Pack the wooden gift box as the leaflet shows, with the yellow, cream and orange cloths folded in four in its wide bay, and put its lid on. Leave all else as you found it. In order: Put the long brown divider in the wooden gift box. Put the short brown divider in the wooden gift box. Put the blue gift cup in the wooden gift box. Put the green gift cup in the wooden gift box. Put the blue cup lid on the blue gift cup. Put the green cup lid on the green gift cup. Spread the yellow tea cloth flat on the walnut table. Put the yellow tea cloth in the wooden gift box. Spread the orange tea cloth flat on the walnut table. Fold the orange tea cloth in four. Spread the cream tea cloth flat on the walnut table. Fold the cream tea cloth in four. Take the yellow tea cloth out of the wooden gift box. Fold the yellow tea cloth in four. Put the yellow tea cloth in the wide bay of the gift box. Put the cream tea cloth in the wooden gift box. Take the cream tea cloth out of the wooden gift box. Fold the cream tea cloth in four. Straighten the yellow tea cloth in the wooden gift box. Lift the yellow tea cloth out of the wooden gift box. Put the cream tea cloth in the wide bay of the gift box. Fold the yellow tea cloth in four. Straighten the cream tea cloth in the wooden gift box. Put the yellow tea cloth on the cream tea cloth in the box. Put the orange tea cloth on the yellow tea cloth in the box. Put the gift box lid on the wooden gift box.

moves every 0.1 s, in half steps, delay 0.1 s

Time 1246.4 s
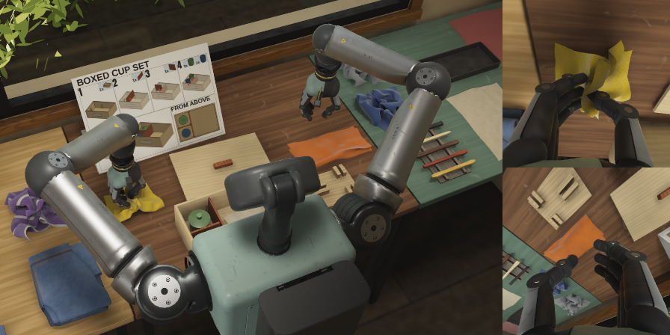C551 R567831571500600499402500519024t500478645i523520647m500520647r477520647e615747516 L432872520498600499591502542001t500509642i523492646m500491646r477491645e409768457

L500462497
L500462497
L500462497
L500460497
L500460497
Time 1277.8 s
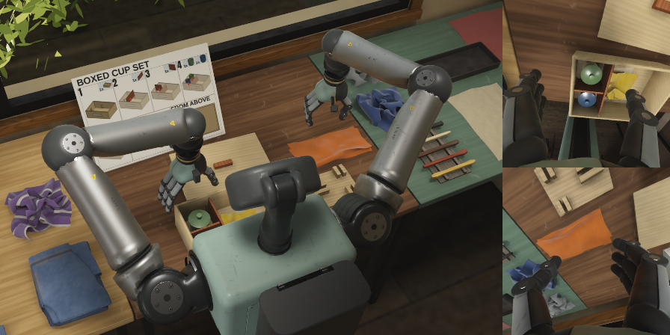C551 R575841577500600500400500490079t500451645i523548646m500548647r477548646e617752518 L473840501501600500586500551126t500575645i523426647m500426647r477426647e419747453

R515516510500484500500 L409494492500490503500
R514518508502484501500 L411494491500490500500e466496450
R512520507502484501500e504518508 L412496492500490500500e477484449
R513522506500486500500e503520510 L421494494502492501500e481492460
R515526507500486500500e500520510 L431494494500492500500e479504468
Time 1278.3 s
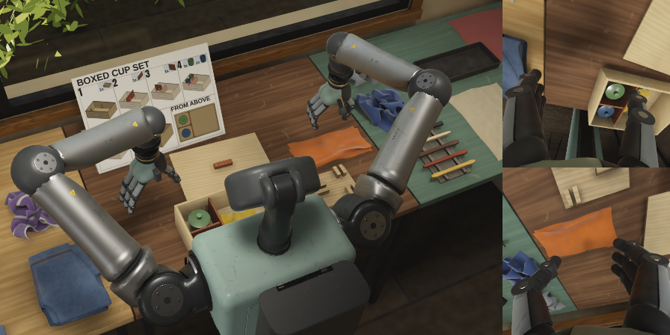C551 R579847580499600500403499475080t500451645i523548646m500548647r477548646e619757520 L449838500500600500581500559126t500576645i523426647m500426647r477426647e410745439

R514528508500484500500e504526511 L442498493499492502500
R512528507500484500500e506530512 L451498494
R512528507502486501500e507530511 L465496496502496501500
R512526504500490503500e507530511 L475498496
R508520503499490502500e501522508
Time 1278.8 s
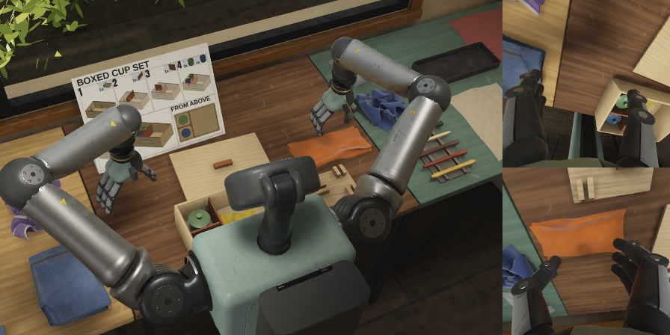C551 R582855583498600499407498463080t500451645i523548646m500548647r477548646e621764522 L437838499500600500578500563126t500576645i523426647m500426647r477426647e406747433

R506516502500492500500 L495498496
R504512501500494500500
R503506500502496501500 L500498497
hold
hold
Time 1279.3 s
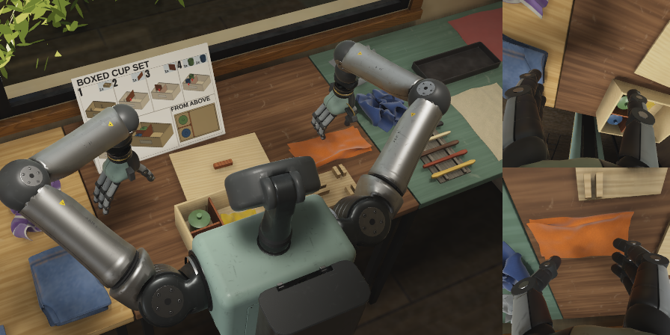C551 R584859583498600499409498458080t500451645i523548646m500548647r477548646e622766522 L437838499500600500578500563126t500576645i523426647m500426647r477426647e406747433

hold
R501506498
R501514498e497514508
R504522498e500524510
R504528498e500526510
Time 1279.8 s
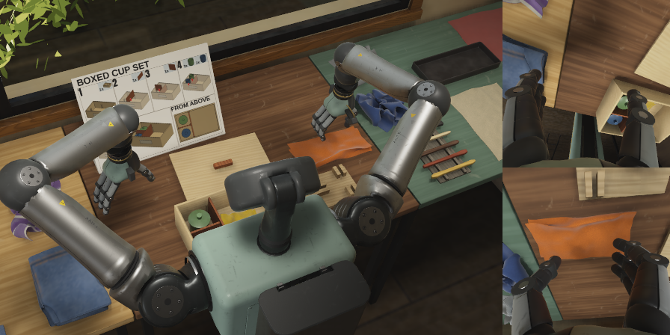C551 R584862584498600499409498458080t500451645i523548646m500548647r477548646e622769523 L437838499500600500578500563126t500576645i523426647m500426647r477426647e406747433

R506538499e500528510
R506542499e500532510
R506544499e501532508
R506546499e498530509
R504542498e498532509
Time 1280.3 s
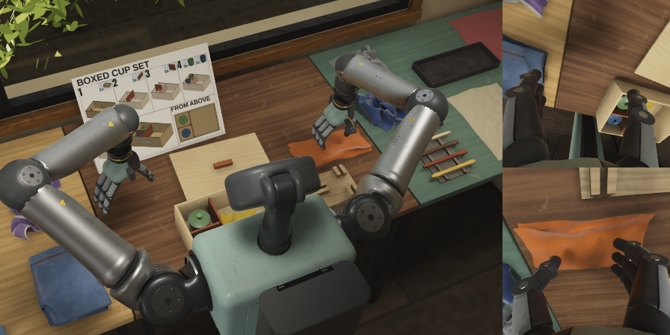C551 R586873584498600499409498458080t500451645i523548646m500548647r477548646e623776525 L437838499500600500578500563126t500576645i523426647m500426647r477426647e406747433

R501536498
R501528498
R500522497
R498516496
R500510497
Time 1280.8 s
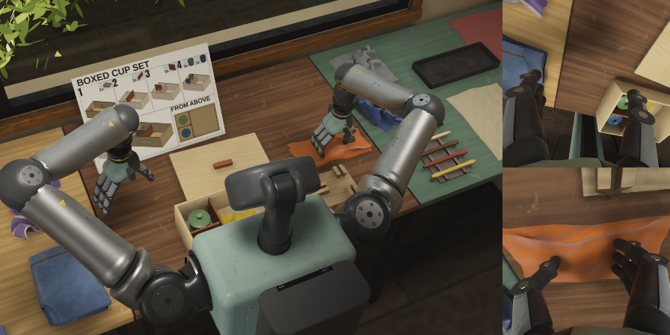C551 R586882584498600499409498458080t500451645i523548646m500548647r477548646e623781526 L437838499500600500578500563126t500576645i523426647m500426647r477426647e406747433

R498504499
hold
Re498510503
hold
hold
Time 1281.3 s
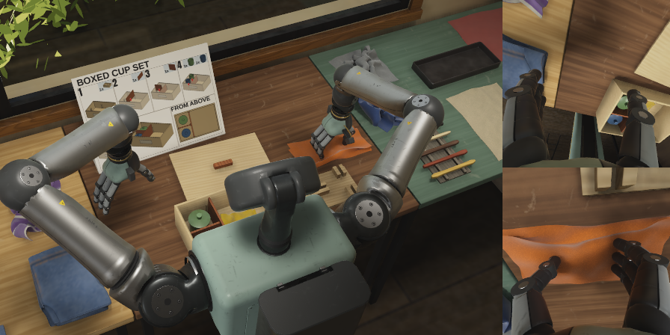C551 R586883584499600500409499458080t500450645i523548646m500548647r477548646e623783526 L437838499500600500578500563126t500576645i523426647m500426647r477426647e406747433

Rm500500499
R500502497500500500500
hold
R500502497500498500500
hold
R500502497500500500500
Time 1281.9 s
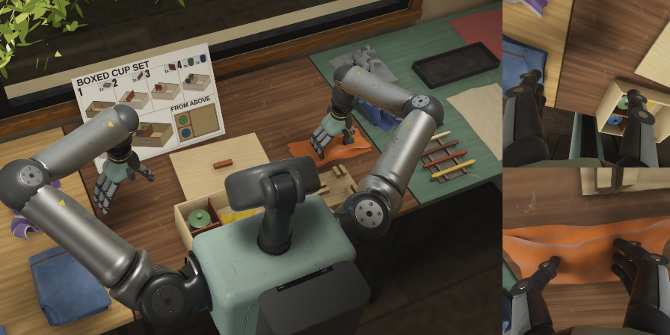C551 R586883584499600500409499458080t500450645i523548646m500548646r477548646e623783526 L437838499500600500578500563126t500576645i523426647m500426647r477426647e406747433

Rt500501500
Rm500500501
Rt500502500i500497500m500497500r500498500
Rt500505500i500494500m500494500r500494500
Rt500509500i500491500m500490500r500491500
Rt500512500i500488500m500488500r500489500
Ri500488500m500488500r500488500
Rt500509500i500488500m500488500r500488500
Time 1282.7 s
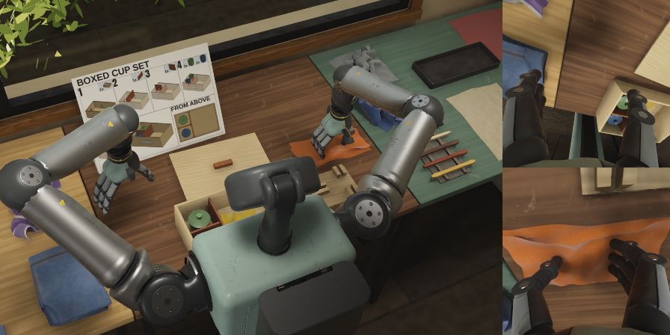C551 R586883584499600500409499458065t500456645i523539646m500539646r477539646e623783526 L437838499500600500578500563126t500576645i523426647m500426647r477426647e406747433

Rt500510500i500488500m500488500r500488500
Rt500512500i500489500m500488500r500488500
Rt500512500i500489500m500490500r500490500
Rt500512500i500496500m500496500r500496500
R501504496t500511500i500496500m500496500r500496500
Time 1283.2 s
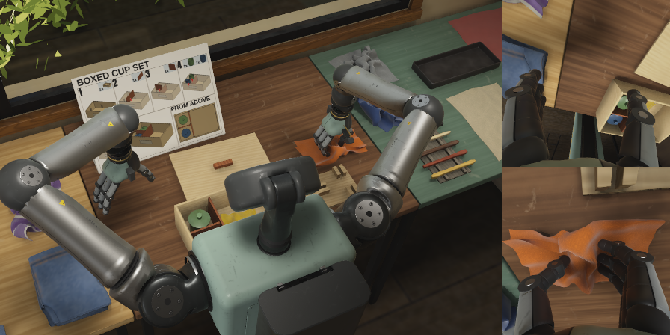C551 R586883584500600500409500458038t500468645i523524646m500523646r477523646e623783526 L437838499500600500578500563126t500576645i523426647m500426647r477426647e406747433

Rt500502499i500499500m500499500r500499500
Rt500504499i500497500m500496500r500496500
Rt500506498i500495499m500495499r500495499
Rr500495499
hold
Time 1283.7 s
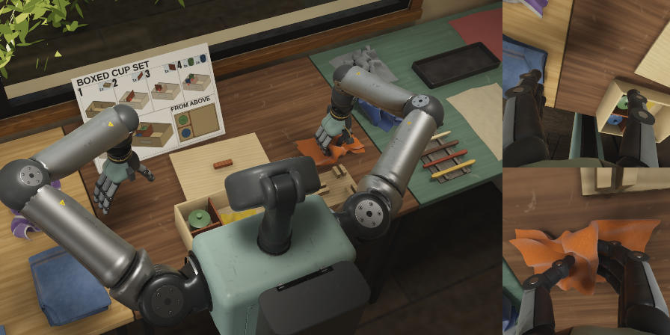C551 R586883584499600500409499458026t500475644i523520646m500519646r477519646e623783526 L437838499500600500578500563126t500576645i523426647m500426647r477426647e406747433

Rt500504500i500497500m500497500r500497500
Rt500503500
Rt500503500i500498500m500497500r500498500
Rt500503500i500498500m500497500r500497500
Rt500501500m500498500r500498500
Rt500500501i500499501
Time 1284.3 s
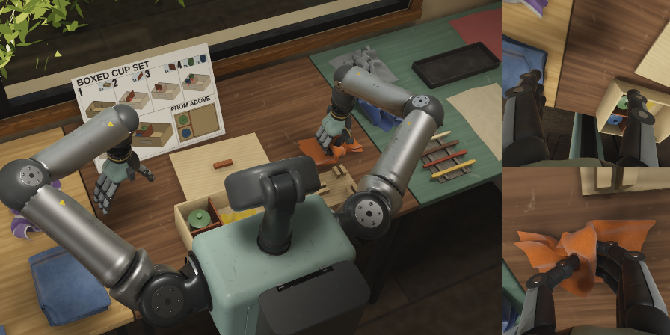C551 R586883584499600500409499458016t500480643i523515646m500514645r477514645e623783526 L437838499500600500578500563126t500576645i523426647m500426647r477426647e406747433

Rt500498501
Rm500500501r500500501
hold
Rt500498501
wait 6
Rt500498501
hold
hold
hold
Rt500501500i500499500m500499500r500499500
Rt500504499i500497499m500497499r500497499
Rt500506498i500496499m500496499r500496499
hold
Rt500505499i500497500
Rm500498500r500498500
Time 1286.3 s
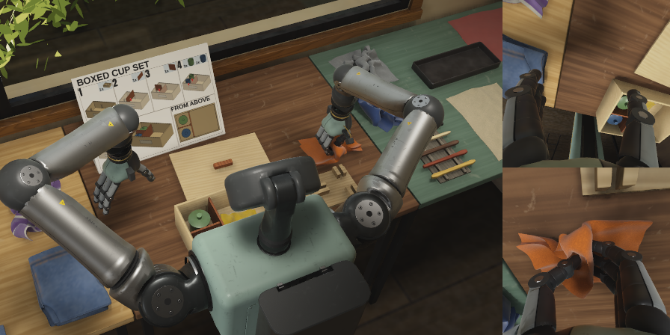C551 R586883584499600500409499458009t500484643i523512645m500510645r477510645e623783526 L437838499500600500578500563126t500576645i523426647m500426647r477426647e406747433

Ri500498500m500498500
Rt500503500i500498500m500497500r500498500
Ri500498500r500498500
Ri500498500r500498500
Rt500503499i500498500m500497500r500498500
Ri500498500r500498500
Ri500498500r500498500
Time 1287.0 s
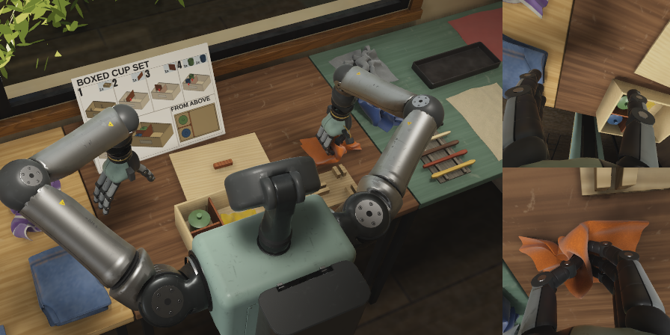C551 R586883584499600500409499458003t500487643i523508645m500508646r477507645e623783526 L437838499500600500578500563126t500576645i523426647m500426647r477426647e406747433

Rt500503499i500498500m500497499
hold
Rr500498499
hold
R502498497
R502494497i500498500
R501486498
R498476499t500503499
R500468497
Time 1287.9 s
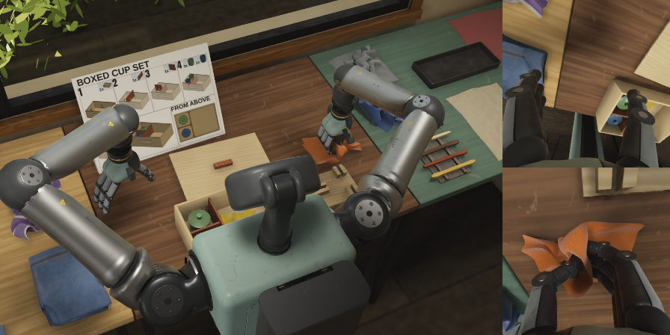C551 R586881584499600500409499458001t500488642i523507645m500507645r477506645e624782526 L437838499500600500578500563126t500576645i523426647m500426647r477426647e406747433

R500462497m500497499
R500458497
R500458497
R501458498
R500458497
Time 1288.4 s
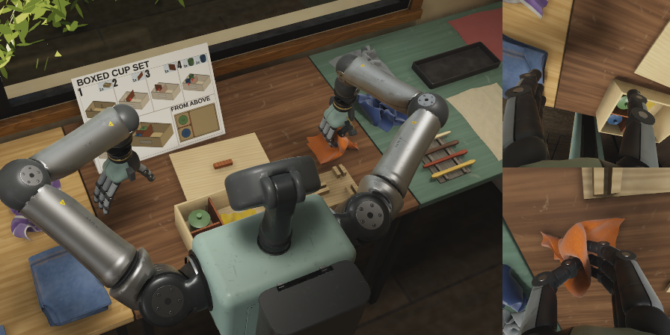C551 R586871584499600500409499458001t500488642i523506645m500507646r477506645e625778524 L437838499500600500578500563126t500576645i523426647m500426647r477426647e406747433

R500458497
R498460499
R498460499
R500458497500500497500e490478500
R500458497e488472499
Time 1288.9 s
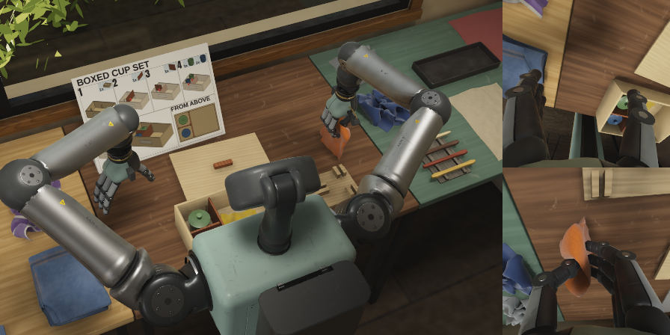C551 R586860584499600500409499458001t500488642i523506645m500507646r477506645e625774523 L437838499500600500578500563126t500576645i523426647m500426647r477426647e406747433

R500458497e490470497
R500460497e490472497
R500464497e491480498
R500472497e493488499
R501476498e490484500
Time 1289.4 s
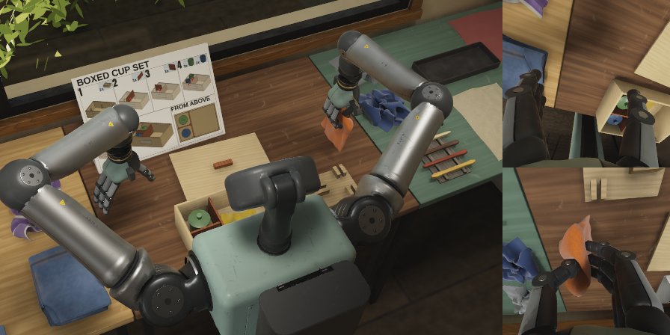C551 R586850584500600500409500458001t500488642i523506645m500507646r477506645e624768522 L437838499500600500578500563126t500576645i523426647m500426647r477426647e406747433

R500480497e490484500
R498484496e492488501
R500490497e492490501
Re493496502
hold
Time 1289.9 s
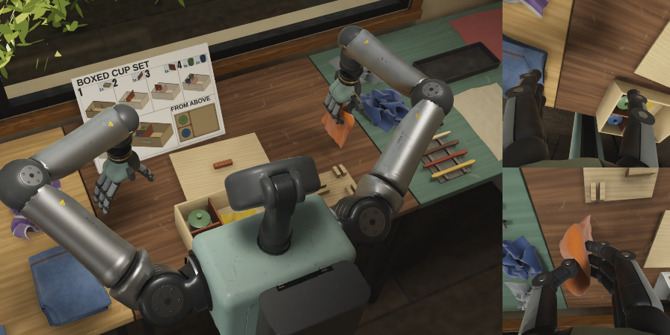C551 R586846584500600500409500458001t500488642i523506645m500507646r477506645e623765521 L437838499500600500578500563126t500576645i523426647m500426647r477426647e406747433

hold
hold
hold
hold
hold
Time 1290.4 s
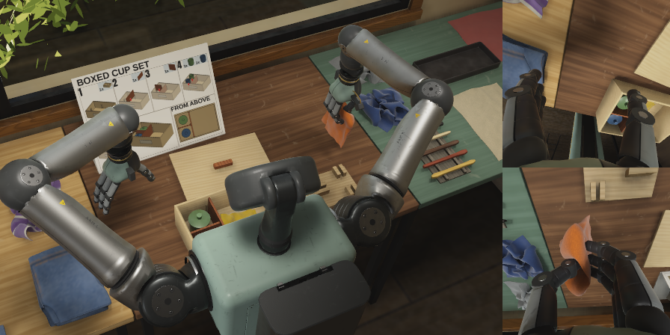C551 R586846584500600500409500458001t500488642i523506645m500507646r477506645e623765522 L437838499500600500578500563126t500576645i523426647m500426647r477426647e406747433

hold
hold
hold
R495496491
R491494483
R484492475501500498500
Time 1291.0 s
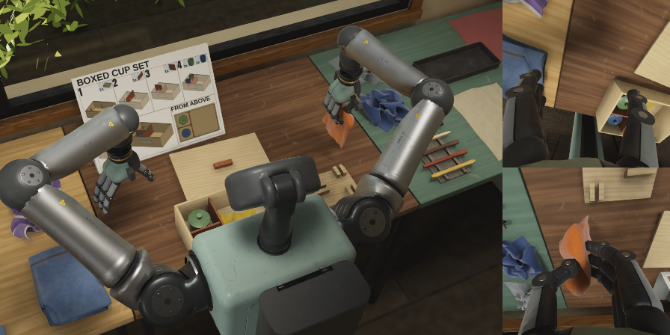C551 R585846583500600500409500458001t500488642i523506645m500507646r477506645e623765521 L437838499500600500578500563126t500576645i523426647m500426647r477426647e406747433

R479490468502498497500
R474488462504498495500
R472488455502498494500
R469490452501498496500e496478492
R469490452501500496500e495480493
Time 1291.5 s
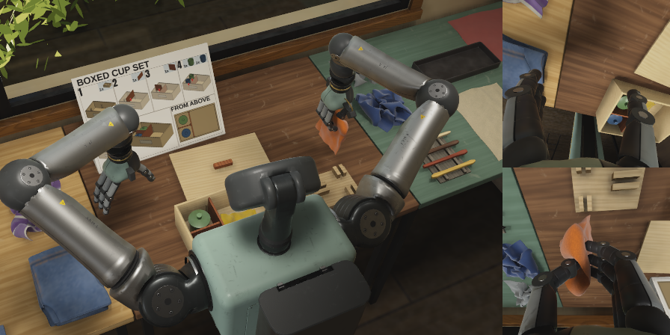C551 R578844572504600502410504456001t500488642i523506645m500507646r477506645e625762518 L437838499500600500578500563126t500576645i523426647m500426647r477426647e406747433

R473490451501500496500e495482493
R473492451502498497500e497484495
R475494447502500497500e498488496
R477496449e495490496
R478498447500500497500e492482494
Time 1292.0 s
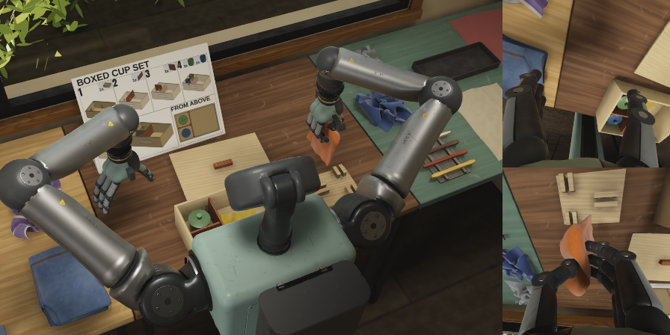C551 R571842559507600504410508457001t500488642i523506645m500507646r477506645e625758516 L437838499500600500578500563126t500576645i523426647m500426647r477426647e406747433

R478498447501498496500e489476494
R478498447e488480496
R478498447501500498500e490486497
R479498445501500498500
R478498447501500496500
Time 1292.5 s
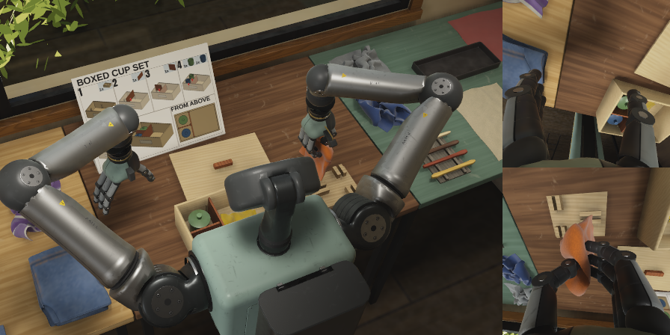C551 R565842545510599506411512456001t500488642i523506645m500507646r477506645e623753515 L437838499500600500578500563126t500576645i523426647m500426647r477426647e406747433

R478500447
R478500447501500498500
R477498446501500498500
R478498447500500497500
R478500450501500496500
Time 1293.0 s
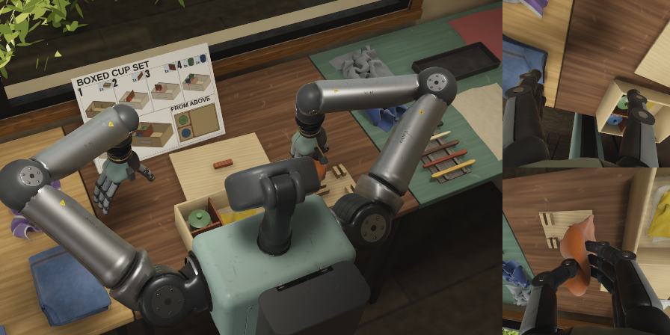C551 R559842531514599507411515456001t500488642i523506645m500507646r477506645e618749516 L437838499500600500578500563126t500576645i523426647m500426647r477426647e406747433

R476504453502500497500e459476506
R477506459501500496500
R477506464501500496500
R480510474502500494500
R482510484504500495500
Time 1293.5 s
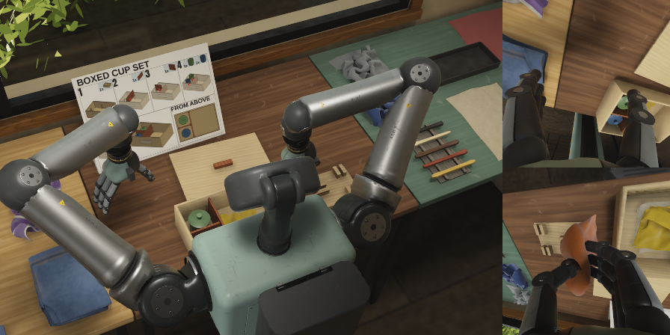C551 R552844521519598509412521457001t500488642i523506645m500507646r477506645e606744518 L437838499500600500578500563126t500576645i523426647m500426647r477426647e406747433

R486510489502500497500
R489508491501500496500
hold
hold
hold
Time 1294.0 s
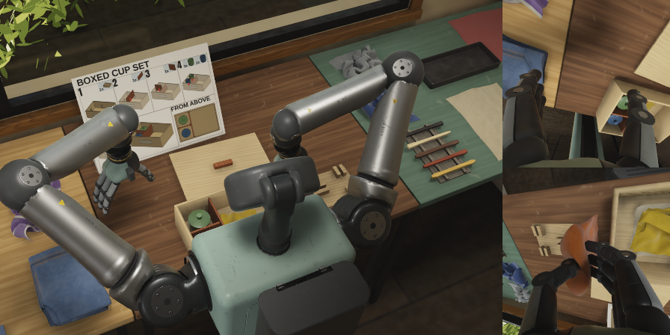C551 R550846519522597510413524457001t500488642i523506645m500507646r477506645e599743520 L436838499500600500578500563126t500576645i523426647m500426647r477426647e406747433

hold
R500498497
hold
hold
hold
hold
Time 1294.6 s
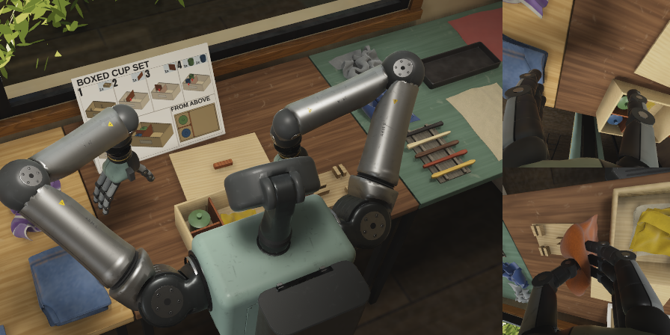C551 R550846519522597510413524457001t500488642i523506645m500507646r477506645e599743520 L436838499500600500578500563126t500576645i523426647m500426647r477426647e406747433

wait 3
R497502498
R494506495501500498500
R489510491
R483512489502500497500
R480516487502500497500
R477518487502500497500
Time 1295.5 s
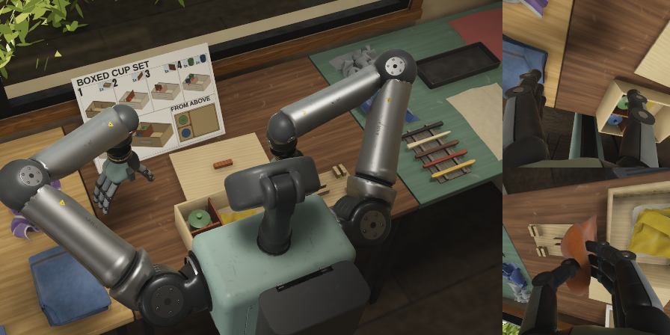C551 R547849518524596512413526457001t500488642i523506645m500507646r477506645e591743522 L437838499500600500578500563126t500576645i523426647m500426647r477426647e406747433

R476520486502500497500
R476520486502500497500
R476520486502500497500
R476520486502500497500e443506504
R477520484e447506499
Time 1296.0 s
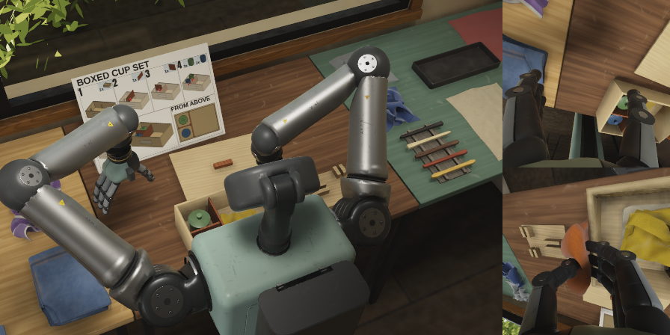C551 R540855515527595514414530458001t500488642i523506645m500507646r477506645e576744524 L436838499500600500578500563126t500576645i523426647m500426647r477426647e406747433

R477520484500500497500r500499500e450510502
R476518486500500497500e452514503
R474518485501500498500
R476520486
R476520486t500503499
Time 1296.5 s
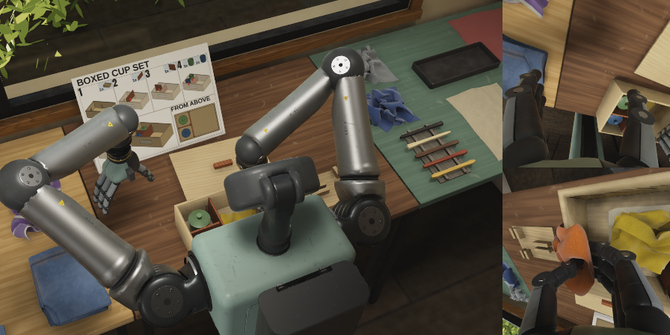C551 R533860511530594514415533458001t500488642i523506645m500507646r477506645e563748524 L436838499500600500578500563126t500576645i523426647m500426647r477426647e406747433

R476520486501500498500
R478520485
R477520484
R476520486
R477520487r500498500
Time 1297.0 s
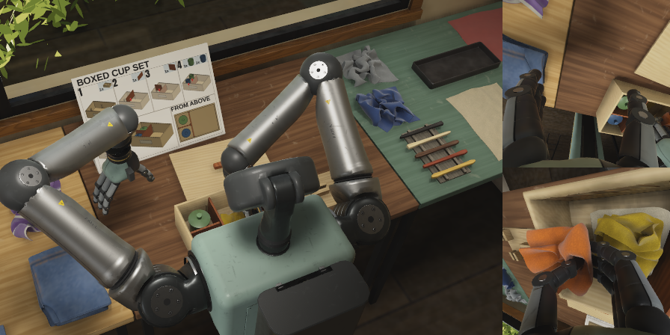C551 R526866507531594515416534459001t500489642i523506645m500507646r477505645e552753524 L436838499500600500578500563126t500576645i523426647m500426647r477426647e406747433

R477518487i500499499
R477516487499500502500
R477516487499500504500m500496499
R481512488498500506500t500503499i500499500
R486508489498500506500
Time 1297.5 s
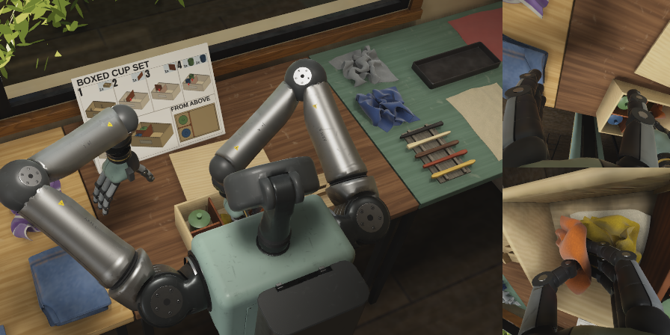C551 R519871504529594514415533458001t500488643i523506645m500507646r477505645e545757524 L436838499500600500578500563126t500576645i523426647m500426647r477426647e406747433

R489506491498500506500
R491504493498500506500t500504499
R494502495498500506500
R497500498
R500500497499500502500i500498500
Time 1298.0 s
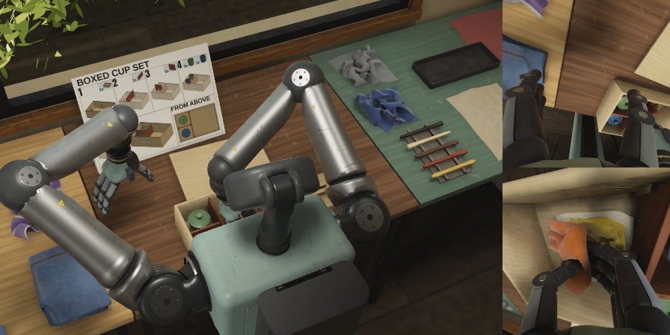C551 R516873503525596513414528458001t500488643i523506645m500507646r477505645e546758525 L436838499500600500578500563126t500576645i523426647m500426647r477426647e406747433

hold
hold
Ri500498499m500495499r500498499
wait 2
R503498500t500505498
R504500501
hold
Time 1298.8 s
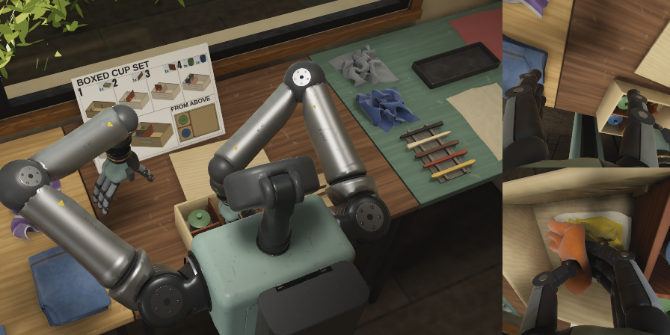C551 R515873503524596512414527458001t500488643i523505645m500507647r477504645e546758525 L436838499500600500578500563126t500576645i523426647m500426647r477426647e406747433

hold
hold
R501498498499500502500t500504499i500500499m500497498r500499500
R501498498499500504500t500499500i500506500m500503499r500505500
R501498498497500508500t500493501i500512501m500510500r500512501e519494505
R501498498494500511500t500491502i500513502m500512500r500514501
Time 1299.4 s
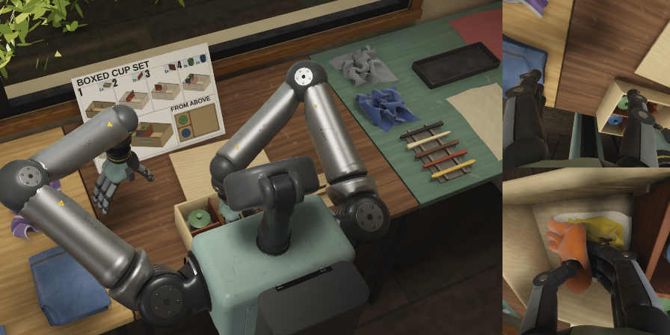C551 R515873502522597511413524457004t500487643i523509645m500509646r477508646e549758526 L436838499500600500578500563126t500576645i523426647m500426647r477426647e406747433

R501498498493500512500
R501498498494500513500
R501498498494500513500i500502500m500502500
R501498498493500515500
R501498498493500515500
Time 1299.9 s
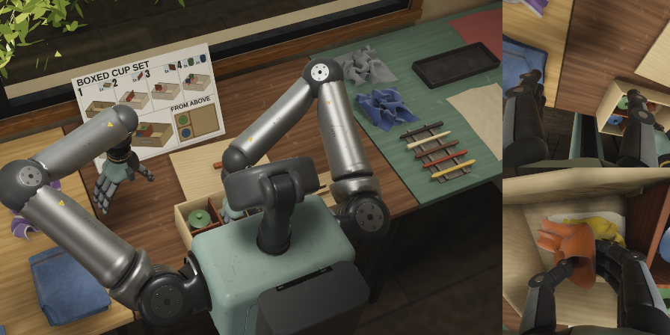C551 R515873502509599505411510456021t500480645i523518647m500519646r477519647e560758530 L436838499500600500578500563126t500576645i523426647m500426647r477426647e406747433

R501498498494500511500
R501498498495500509500
R500498497497500508500
R501498498498500506500
R501498498498500503500
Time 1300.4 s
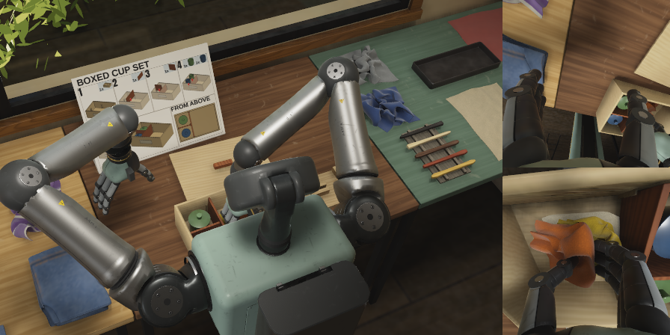C551 R514873502501600501410501456021t500480645i523519647m500519646r477519647e567760532 L436838499500600500578500563126t500576645i523426647m500426647r477426647e406747433

R501500498499500502500
hold
hold
hold
R501496498499500502500
R501496498498500506500
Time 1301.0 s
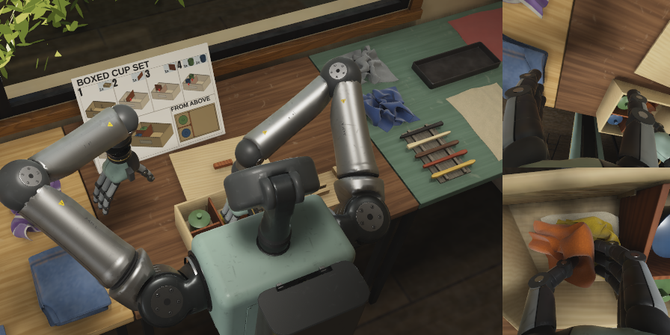C551 R514873502500600500410500456021t500480645i523519647m500519646r477519647e569760532 L436838499500600500578500563126t500576645i523426647m500426647r477426647e406747433

R498494499497500508500
R498492499497500508500
R497490498495500509500
R498486496495500509500
R498476496497500508500
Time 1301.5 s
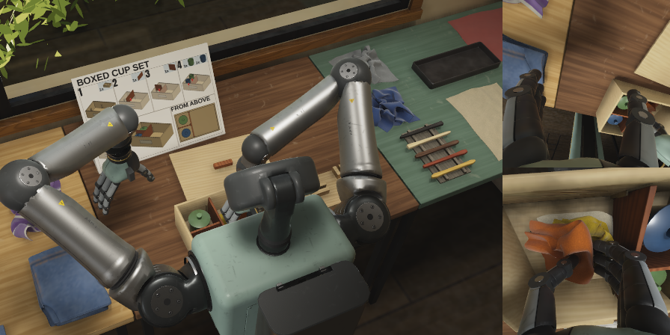C551 R513870502492600496411491456021t500480645i523519647m500519646r477519647e576761533 L436838499500600500578500563126t500576645i523426647m500426647r477426647e406747433

R500466497
R500462497500500500500e508472486
R501460498502500497500
R503460500502500494500
R504462501503500492500
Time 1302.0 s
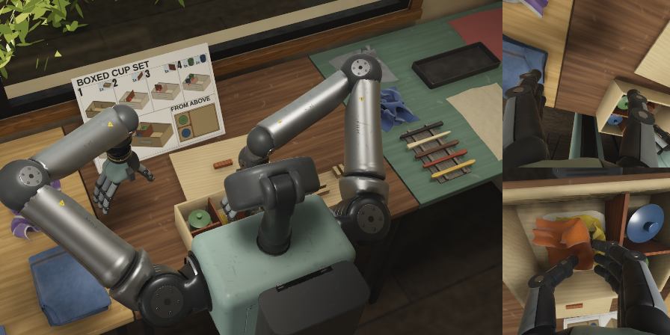C551 R513860501492600496411492456021t500480645i523519647m500519646r477519647e579754530 L436838499500600500578500563126t500576645i523426647m500426647r477426647e406747433

R506464502503500492500
R507468501503500492500
R506474499503500492500
R503478500
R503484500502500497500
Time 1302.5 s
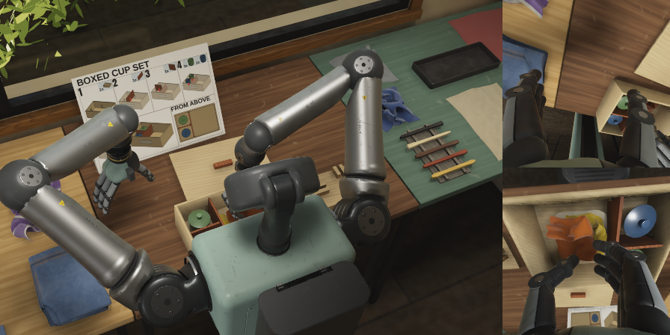C551 R514852502498600499410498456021t500480645i523519647m500519646r477519647e578748526 L436838499500600500578500563126t500576645i523426647m500426647r477426647e406747433

R504488501
hold
hold
hold
R499496507
R496492518
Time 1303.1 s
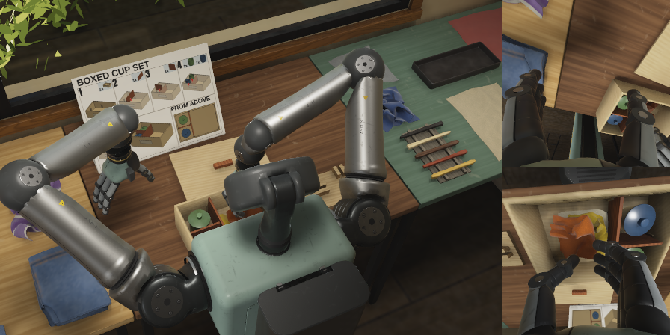C551 R515851502499600500410499456022t500480645i523519647m500519646r477519647e579747526 L436838499500600500578500563126t500576645i523426647m500426647r477426647e406747433

R495488526
R493486535e505494497
R493484545e504494495
R488482554e502498497
R487484556e498500499
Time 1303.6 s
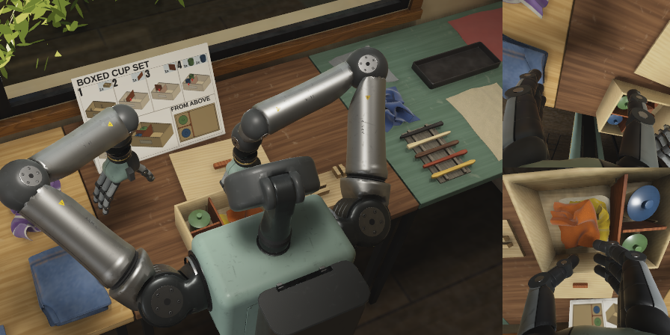C551 R513848511499600500410499456021t500480645i523519647m500519646r477519647e580746525 L436838499500600500578500563126t500576645i523426647m500426647r477426647e406747433

R484486556
R483488558
R481492556
R480492551
R484494543
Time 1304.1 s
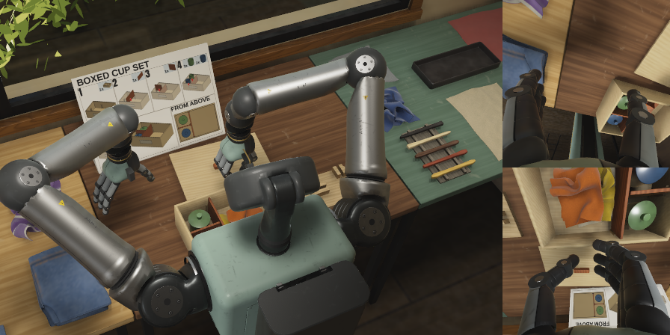C551 R508845527499600500410499456021t500480645i523519647m500519646r477519647e579747525 L436838499500600500578500563126t500576645i523426647m500426647r477426647e406747433

R488494534
R491496528e481498498
R493496522
R496496515500500500500
hold
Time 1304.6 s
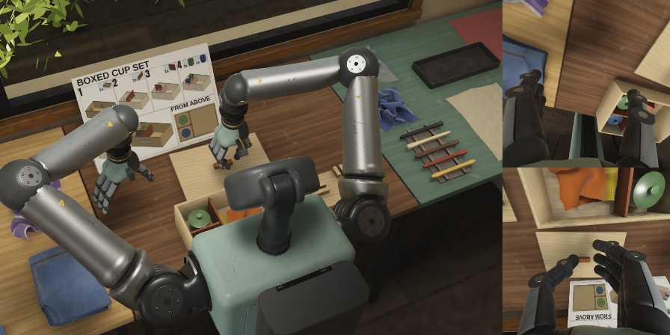C551 R504844537499600500410499456022t500480645i523519647m500519646r477519647e575746525 L436838499500600500578500563126t500576645i523426647m500426647r477426647e406747433

R502498501
hold
R501498498
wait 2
R504500495500496500500t500504500i500497500m500497500r500496500
R505500494500492500500t500505500i500495500m500495500r500495500
